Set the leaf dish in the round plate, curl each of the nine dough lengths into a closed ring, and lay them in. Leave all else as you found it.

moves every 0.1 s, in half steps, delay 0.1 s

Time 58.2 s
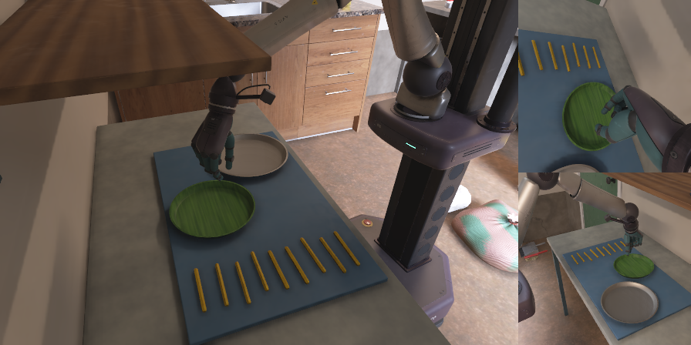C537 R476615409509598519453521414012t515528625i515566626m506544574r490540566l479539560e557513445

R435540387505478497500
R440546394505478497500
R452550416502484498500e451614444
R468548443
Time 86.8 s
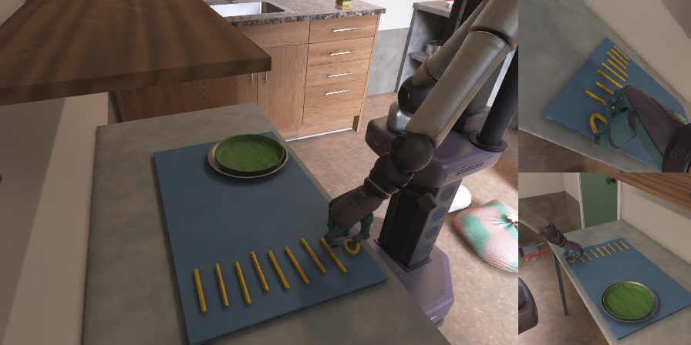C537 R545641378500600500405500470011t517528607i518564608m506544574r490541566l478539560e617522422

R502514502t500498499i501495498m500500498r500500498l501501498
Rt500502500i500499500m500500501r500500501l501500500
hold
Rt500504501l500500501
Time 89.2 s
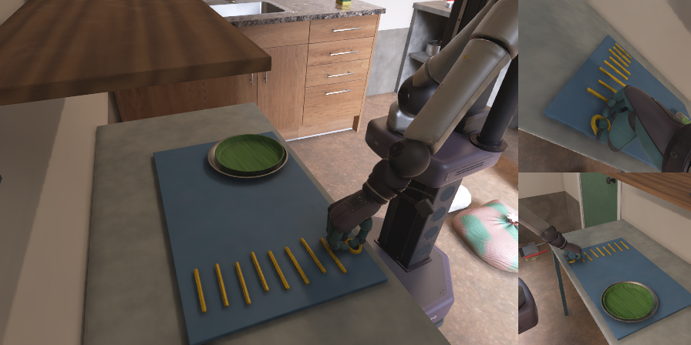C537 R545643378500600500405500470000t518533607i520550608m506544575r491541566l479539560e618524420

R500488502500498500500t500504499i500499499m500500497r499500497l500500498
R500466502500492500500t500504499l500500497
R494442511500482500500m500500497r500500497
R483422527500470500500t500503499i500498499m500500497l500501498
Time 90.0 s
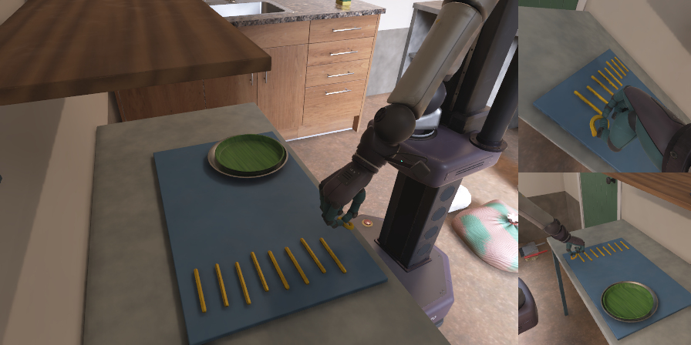C537 R540629386501600501415501448000t518536607i519550608m506544569r490541562l478540556e605511442

R469482545498476500500t500503499
R473488540498480502500
R475494536498482502500
R478498535500482500500
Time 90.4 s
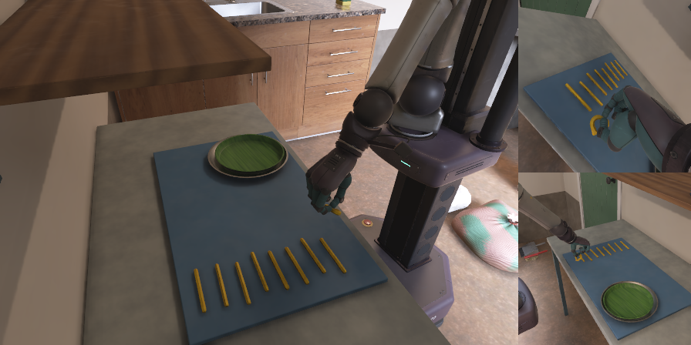C537 R535627392500600500421500438000t518536607i519550608m506544569r490541562l478540556e597509451

R478496535500484500500
R478496535500484500500
R478496535500484500500e459502556
R476498534500484500500
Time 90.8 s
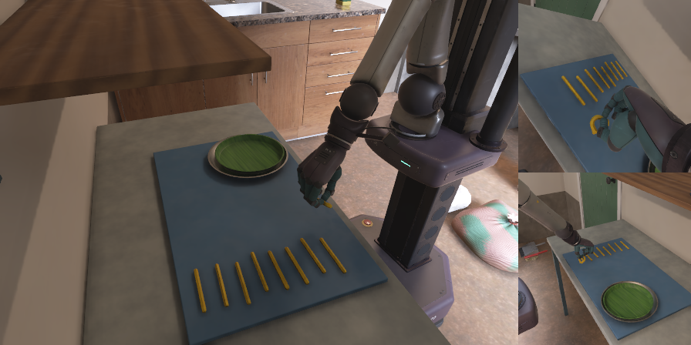C537 R531627398500600500429500430000t518536607i519550608m506544569r490541562l478540556e588509462

R475498536498482500500
R475498536498482500500
R475498536498482500500
R473498540500480500500e457518571
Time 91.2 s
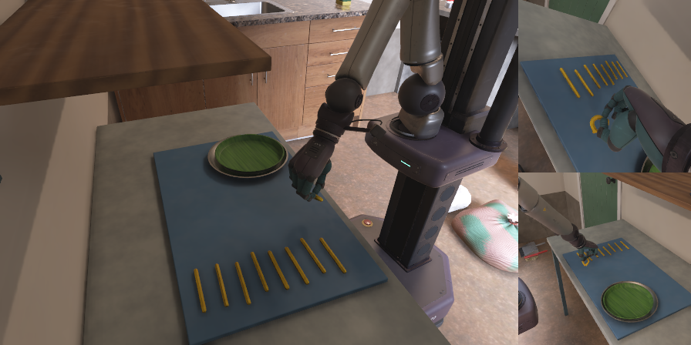C537 R527627403500600500435500424000t517536607i519550608m506544569r490541562l478540556e582510470

R464498551500474500500e452526589
R456498563500468500500
R448498576498462500500
R438498586498458502500
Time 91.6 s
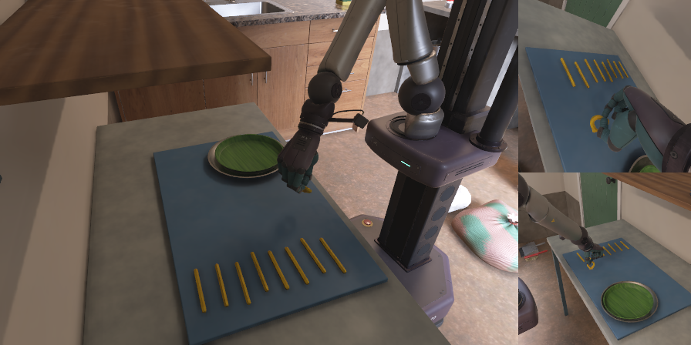C537 R520627412501600500450501414000t517536607i519550608m506544569r490541562l478540556e571516489

R434498594498454502500
R432498597500452502500
R432498597500450500500
R432498597500450500500
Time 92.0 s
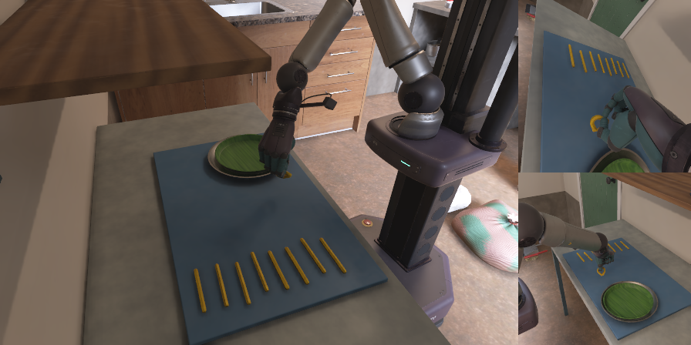C537 R510627426500600500471500404000t517536607i519550608m506544569r490541562l478540556e565527508

R432500597500450500500
R434500598500450500500
R434500596500450500500
R434500596500452500500
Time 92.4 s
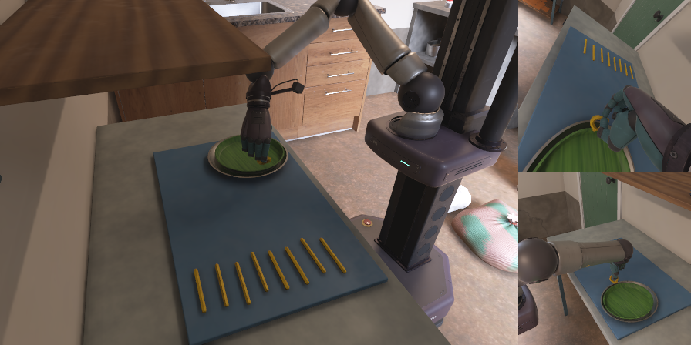C537 R499627442500600499500499400000t517536607i519550608m506544569r490541562l478540556e558542522

R434500594502452500500
R434500594502452500500
R432500597502460500500
R426500605
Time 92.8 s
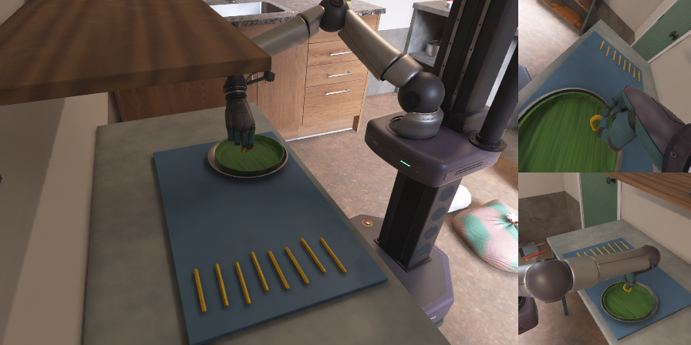C537 R487627457500600499527499404000t517536607i519550608m506544569r490541562l478540556e552554526

R431500599
R442502585
R461504558
R475508536
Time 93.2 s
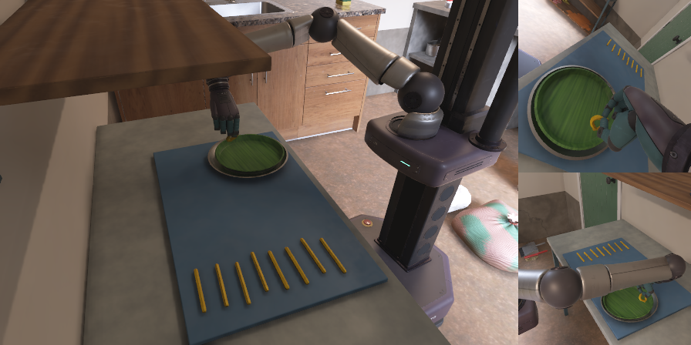C537 R476627473500600499534499406000t517536607i519550608m506544569r490541562l478540556e546561525

R489506518
R497504508
hold
hold
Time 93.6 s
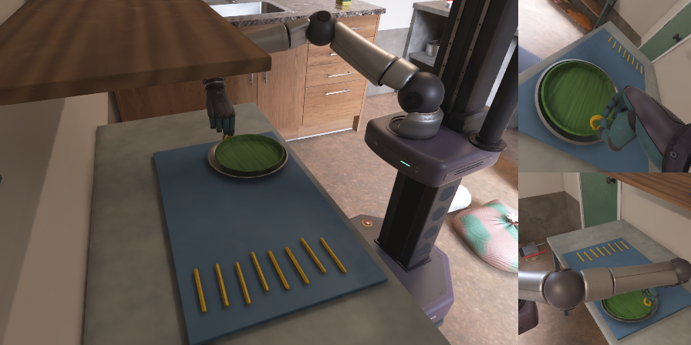C537 R473628477500600500534500406000t517536607i519550608m506544569r490541562l478540556e544563524

hold
hold
hold
R505496497
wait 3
R503500496
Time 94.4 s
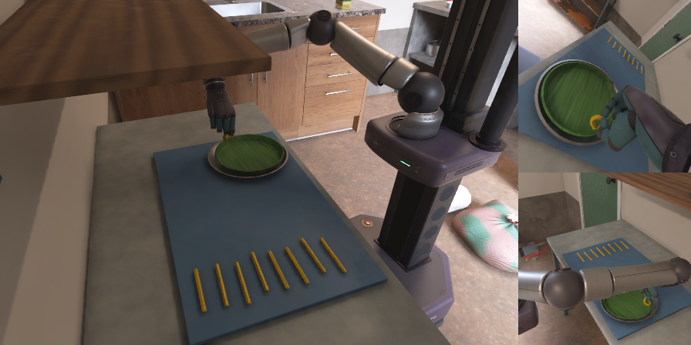C537 R474628477500600500534500406000t517536607i519550608m506544569r490541562l478540556e545563524

R505512493
R510524490
R513534482
R512536476
R513538472
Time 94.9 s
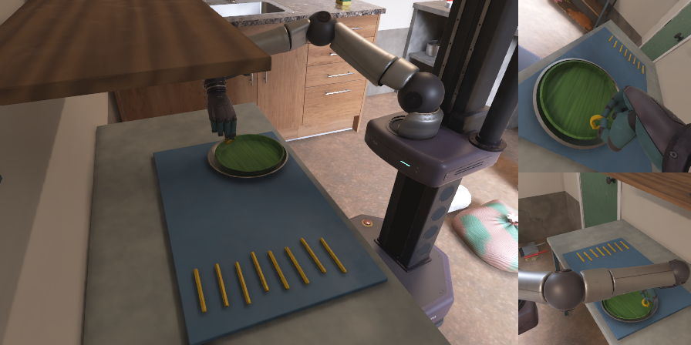C537 R475632475500600500534500406000t517536607i519550608m506544569r490541562l478540556e544564524

R511540474
R510538479
R506532487
R505520493
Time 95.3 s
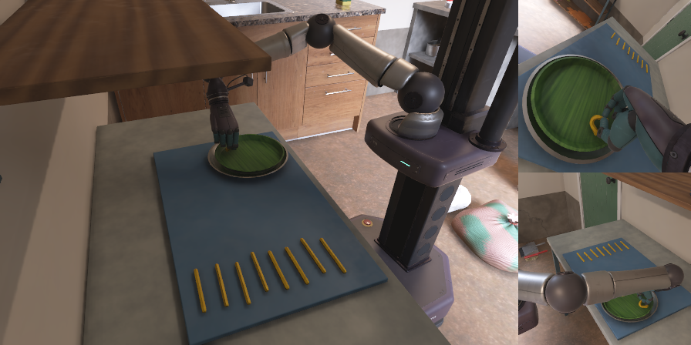C537 R476638471500600500534500406000t517536607i519550608m506544569r490541562l478540556e544566524

hold
hold
hold
hold
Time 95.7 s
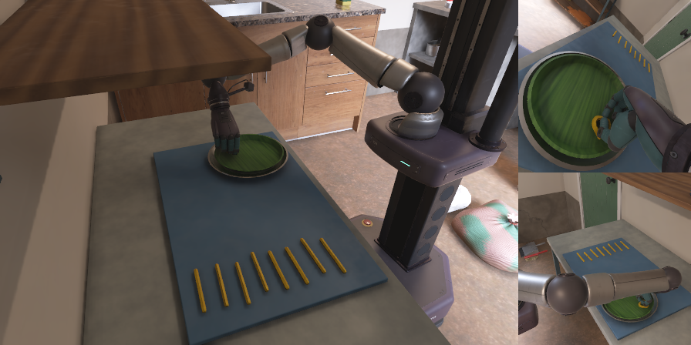C537 R477641470500600500534500406000t517536607i519550608m506544569r490541562l478540556e543567525

R500496498t500501499i500501499m500500501l501500501
Rt500498500i499507500m500500502r500500502l500500502
R502492498t500497500i499510500m500499504
R502476500t500496500i499509500r500500502l500500502e502494500
R502456500t500498500m500500502r500500502e506488501
R502438500m500501501
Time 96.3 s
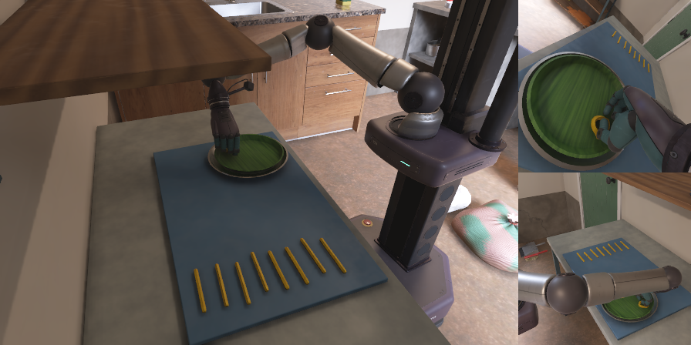C537 R477639470500600500534500406003t517533606i518560607m506543573r490541564l478540558e544566525

R502432500r500500502l500499501
R502448498
hold
Rl501500500
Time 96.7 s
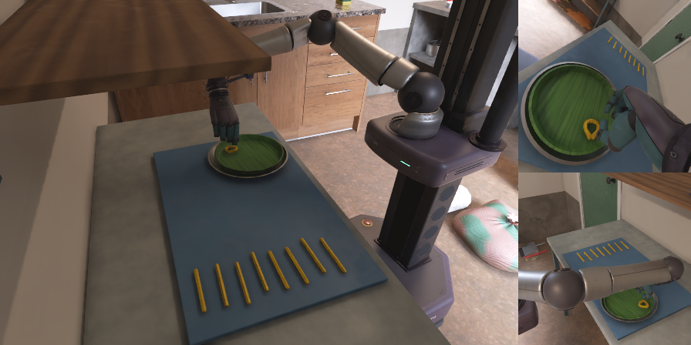C537 R476630470500600500534500406005t517533606i518561607m506544574r490540566l478539559e545562524

R502496500
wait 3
Ri500500501
Rt501497505i499504507
Rt501485514i497517515
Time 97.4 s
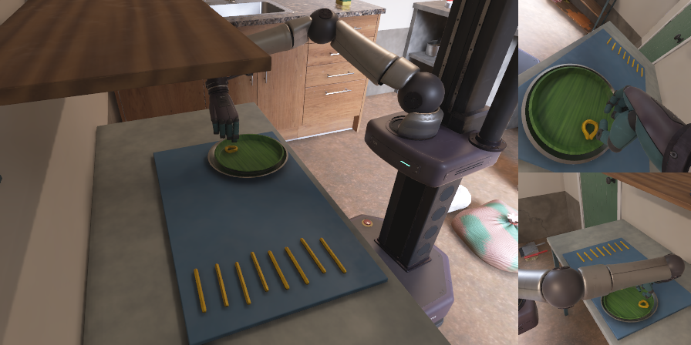C537 R476629470500600500534500406005t517533606i518562608m506544574r490540566l479539559e545562524

Rt501472518i497533516
Rt500462511i499534508
Rt498470503i500525500
Rt497483498
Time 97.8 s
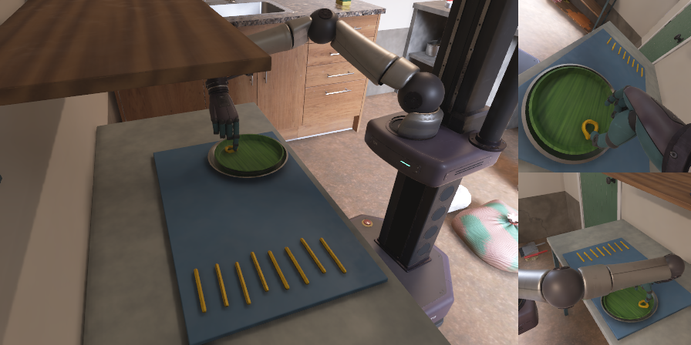C537 R476629470500600500534500406058t518498625i515598625m506544574r490540566l479539559e545562524

hold
hold
hold
R517498473t499505501i500490502
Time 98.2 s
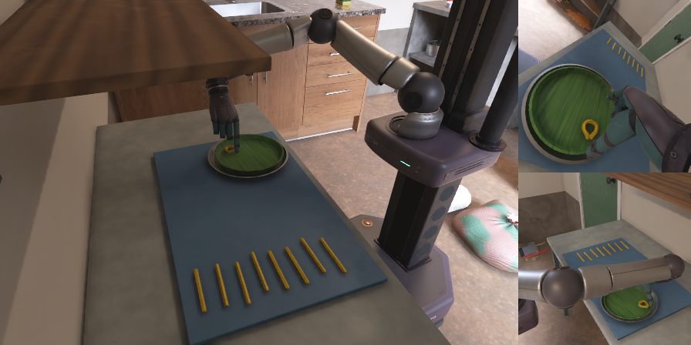C537 R476629470500600500534500406072t516488623i515606624m506544574r490540566l479539559e545562524

R534498445t500512502i500483502
R552498414500498500500t500515501i500484501
R562498395t500512500i500489500
R568500384500498500500t500509500i500489500
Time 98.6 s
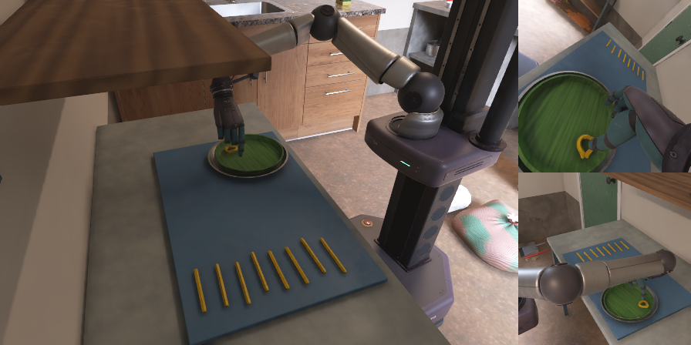C537 R482629461500600500534500406050t515501625i515588626m506544574r490540566l479539559e546559523

R570498381t500511500i500495500e498474479
R572498381500498500500t500510500i500496500
R572498383t500501500i500498500r500500499
R570500383t500503499i501492499m500500498r500500498l500500499
